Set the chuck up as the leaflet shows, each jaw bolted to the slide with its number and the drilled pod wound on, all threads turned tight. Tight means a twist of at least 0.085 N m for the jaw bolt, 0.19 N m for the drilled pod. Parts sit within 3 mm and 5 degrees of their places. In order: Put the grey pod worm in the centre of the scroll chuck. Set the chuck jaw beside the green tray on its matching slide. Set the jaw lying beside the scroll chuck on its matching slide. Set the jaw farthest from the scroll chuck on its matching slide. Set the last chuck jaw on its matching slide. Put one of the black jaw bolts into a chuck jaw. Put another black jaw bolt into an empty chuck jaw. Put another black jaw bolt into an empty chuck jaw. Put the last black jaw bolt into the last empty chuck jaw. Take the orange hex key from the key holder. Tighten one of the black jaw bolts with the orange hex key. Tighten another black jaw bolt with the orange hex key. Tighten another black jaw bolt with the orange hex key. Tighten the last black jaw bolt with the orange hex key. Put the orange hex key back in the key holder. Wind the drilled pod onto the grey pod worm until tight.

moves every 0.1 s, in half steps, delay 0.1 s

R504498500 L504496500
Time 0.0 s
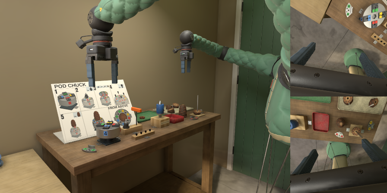C509 R563510572500600500547500588110e657474654 L461514425500600500547500588110e554440339

B500503502
B499511506
B499521511
B498531515
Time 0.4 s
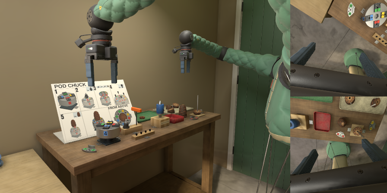C509 R561510569500600500546500589110e654474652 L461514421500600500546500589110e554440336

B497540520
B497547525
B497552528
R502496500 B496553528
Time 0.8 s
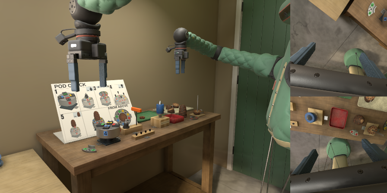C509 R547510545500600500541500591110e637474636 L457514391500600500541500591110e555441315

B495555529
B496552527
B497545524
B497539521
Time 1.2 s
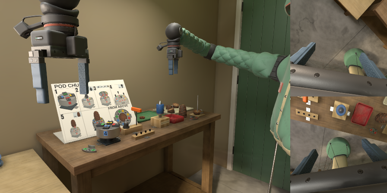C509 R533509514500600501534499594110e617474612 L455515353500600501534499594110e559440285

B498531517
B499519510
hold
hold
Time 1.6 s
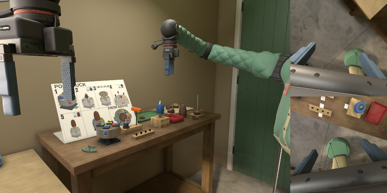C509 R527510498500600500530499595110e605475597 L455514334500600500530500595110e562440268

hold
R476518499500492500460
R448538493500486500460
R419560492500480500460
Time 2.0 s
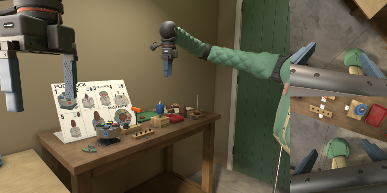C509 R524512499500600500526500596105e603475596 L456513335500600500530500596110e562440268

R408570499500474502460e442538473
R402578503500472502474
R404578507500472502500
R406580507500472502500
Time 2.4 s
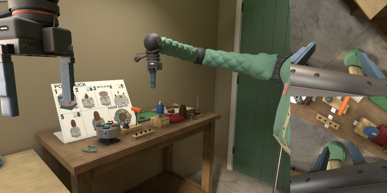C509 R504527498500600500509500600046e592482591 L455515334500600500530500595110e562440267

R404580503500472502500
R402582501500474502500e435542453
R406582501500474502500
R420574504500478502500
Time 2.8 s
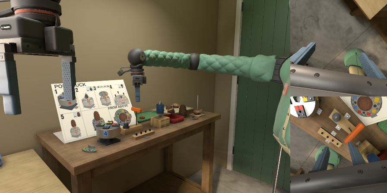C509 R484544499500600500490500599046e581491584 L455514335500600500530500595110e563440267

R438562503500482502500
R460546504500488502500
R478532503
R494512502498498502500
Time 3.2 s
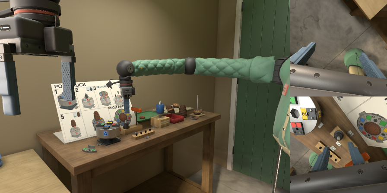C509 R472557499500600500479500598046e573498578 L455514335500600500530500595110e563441267

R500502502
hold
hold
hold
hold
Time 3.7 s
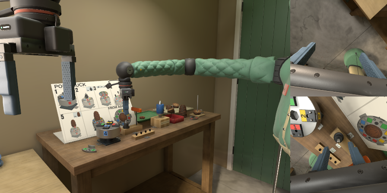C509 R472558499500600499478501598046e572499577 L455514334500600500530500595110e563441267

hold
R504494500
hold
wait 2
R502518502
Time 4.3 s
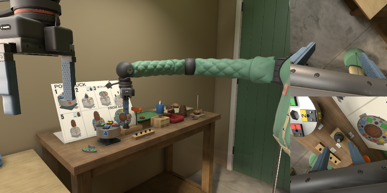C509 R472558499500600499478501598046e572499577 L455514334500600500530500595110e563441267

R502538504502498500500
R504554504
R502554502500500500500
R504550502
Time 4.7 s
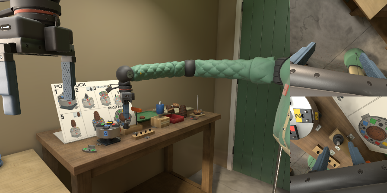C509 R472564499500600500477500597046e572502577 L455514334500600500530500595110e563441267

R502538502
R504524500
R504516500
hold
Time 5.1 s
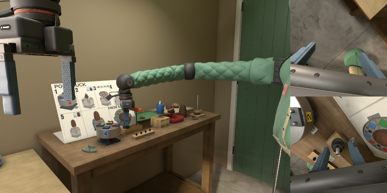C509 R472573499500600500478500597046e572507577 L455514335500600500530500595110e563441267

hold
hold
R502496502500500500460
R502496502500500500460
R502496500500500500460
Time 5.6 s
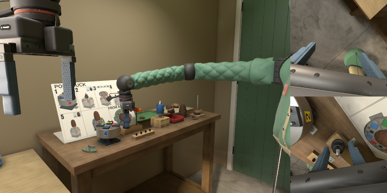C509 R472574499500600500478500597046e572507577 L455514334500600500530500595110e563441267

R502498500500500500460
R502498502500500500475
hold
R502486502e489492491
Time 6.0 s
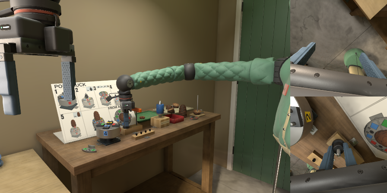C509 R472574499500600500478500597024e572507577 L455514334500600500530500595110e563441267

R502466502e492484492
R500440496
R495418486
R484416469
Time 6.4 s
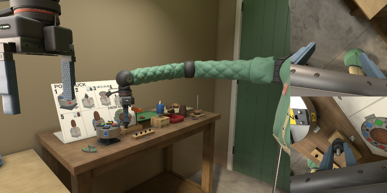C509 R471566499500600500478500597025e572503577 L455514335500600500530500595110e563440267

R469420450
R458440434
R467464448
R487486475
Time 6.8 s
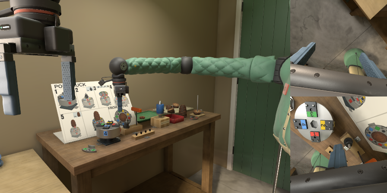C509 R464552486501600500477500597000e563496567 L455514334500600500530500595110e563440267

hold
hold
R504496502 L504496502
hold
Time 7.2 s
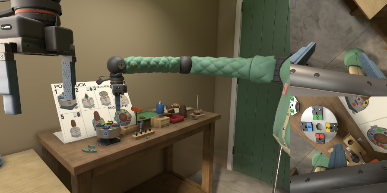C509 R464552487500600500478500597000e562496566 L455514335500600500530500595110e563440267

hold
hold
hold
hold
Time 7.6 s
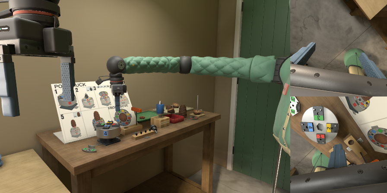C509 R463552486500600500478500597000e562496566 L455515334500600500530500595110e563440267

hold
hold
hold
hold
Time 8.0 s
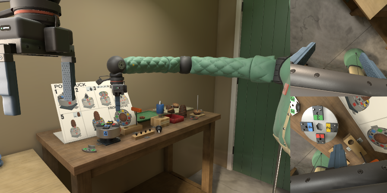C509 R463552486500600500478500597000e562496566 L455514335500600500530500595110e563440267

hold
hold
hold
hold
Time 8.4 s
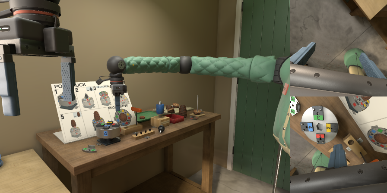C509 R463552486500600500478500597000e562496566 L455515334500600500530500595110e563440267

hold
R522508503499524510537
R542518506499550520500
R559524511499568526500
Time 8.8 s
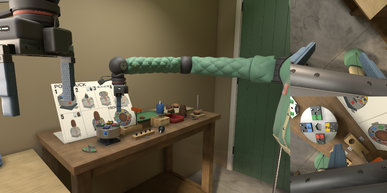C509 R466553486496600500488500599003e564496568 L455515334500600500530500595110e563440267

R565526512502576530500
R567528514508580530500
R569528514512580529500
R571528514516582527500
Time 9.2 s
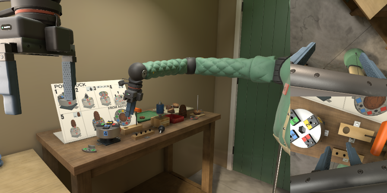C509 R479559489478597511541499591037e573498578 L455514335500600500530500595110e563440267

R573528518519582525500
R575526520523582521500
R577526520527582519500e466502468
R579526518529582514500e453462449
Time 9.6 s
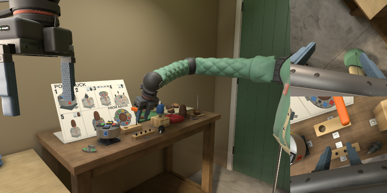C509 R493565492476589539585500553037e573498578 L455515334500600500530500596110e562440267

R583524515531580510500e446416431
R579518516530576504500e445398419 L504496500
R575518514528572500500e449406415
R557512511520554499500e462432430
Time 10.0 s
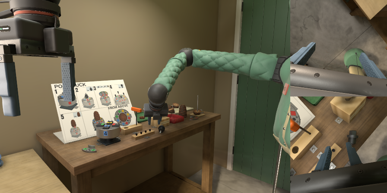C509 R510571496499577564600501501037e565484567 L455515334500600500530500595110e562440267

R538506508512536497500e473458447
R522502505506520498500e482480467
hold
hold
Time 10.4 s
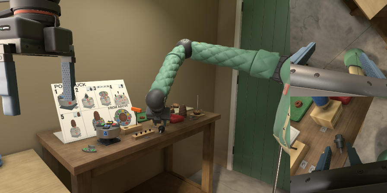C509 R516573497515571569598501479037e560473557 L455514335500600500530500595110e562440268

hold
R504510506500502500500
R507524514500506498500
R507532520
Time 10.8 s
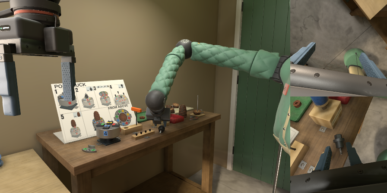C509 R516574497516571569597500478037e560473557 L455514334500600500530500595110e563440268

R507530518
R507524516
R507520514
R505514510
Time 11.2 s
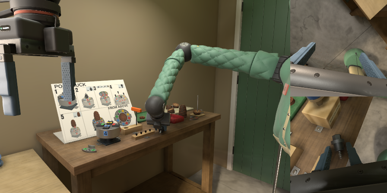C509 R517580501517571569597499476037e560477559 L455514335500600500530500595110e563440268

R504510506
R502504504
hold
hold
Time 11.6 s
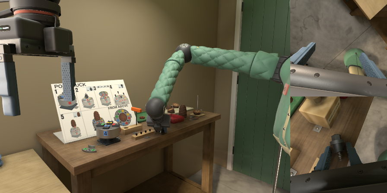C509 R517583502517571569597499476037e560479560 L455515334500600500530500595110e563440267

hold
hold
hold
R504498504
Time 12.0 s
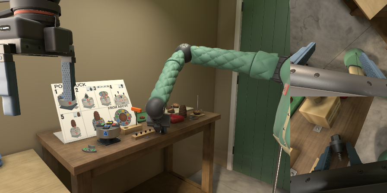C509 R517583502517571569597499476037e560479560 L455514334500600500530500595110e563440267

hold
hold
hold
R504496500500500500463
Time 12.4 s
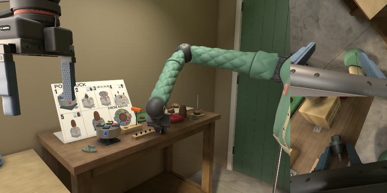C509 R517583502517571569597499476037e560479560 L455514334500600500530500595110e563440267

hold
R502498502
hold
R502480502
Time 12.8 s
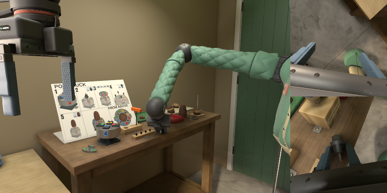C509 R518583502517571569597499476034e560479560 L455514334500600500530500595110e563440267

R502448502
R494410496496502502500e514452501
R481386487492508502500
R469382478484518505500e515432489
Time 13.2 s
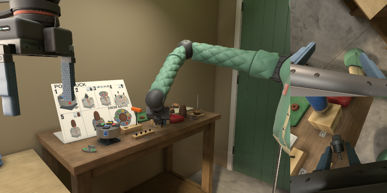C509 R516571502517572567597500475034e563473561 L455514335500600500530500595110e563440267

R461398474474526509500e517434489
R452426469465538516500e518466505
R450470465455548523500e516522529
R446496465450554531500e516550543
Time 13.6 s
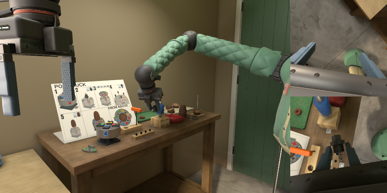C509 R508552495523585547589500455034e568460562 L455515334500600500530500595110e562440267

R442504463450558537500e519554547
R442504463454558543500e521568551
R440502461458558546500
R438500465465558550500
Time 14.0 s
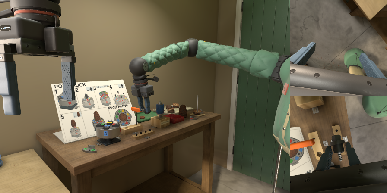C509 R495553487509599508564500423034e574469572 L455514335500600500530500595110e562440268

R434496466469558556500
R434496470475556557500
R432496474479558561500
R433494478487558561500
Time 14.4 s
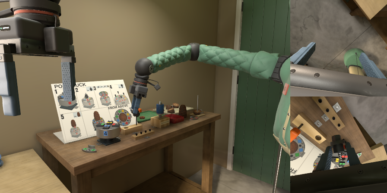C509 R481553481470595492528501404034e579475579 L455514334500600500530500595110e563440267

R435492480493556560500
R437490481501556562500
R439490485507558562500e430522436
R441496483511554557500e417518414
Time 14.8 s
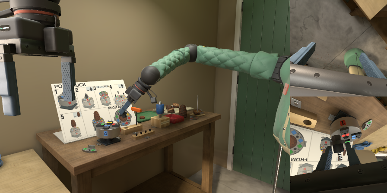C509 R465551477431571513482501402034e570478572 L455515334500600500530500595110e563440267

R441506481513546549500e413526403
R449514483512534537500e425536414
R463516486509522524500e444536433
R482512493505510514500e466528458
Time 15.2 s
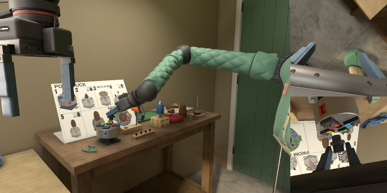C509 R455553474421550536459500409034e559481559 L455515334500600500530500595110e562440268

R494504496502504506500
hold
R504496500
hold
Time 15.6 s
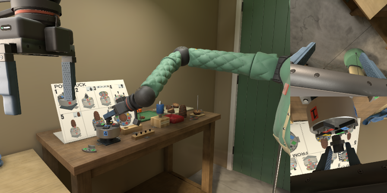C509 R453554473421547539456500410034e555483554 L455514335500600500530500595110e563440267

R502500502502510500500
R502504502504530500500
R502506500504546500500
R504508500502550500500e451524419
